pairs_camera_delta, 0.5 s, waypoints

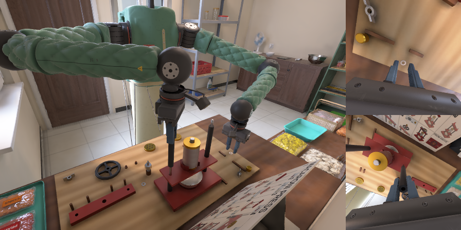R -4 65 516, -3 87 49, -27 46 -85, 18. L 280 161 825, -3 87 48, -72 -36 60, 26. Base. Camera 571, 3 -87 -49

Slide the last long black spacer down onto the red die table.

R: position x=-1 y=+39 z=+21 rotation rx=-0.1 ry=+0.0 rz=-0.1 grip=-18 | L: position x=+0 y=+0 z=+0 | base forward=+0 left=+0 turn_left=+0.0
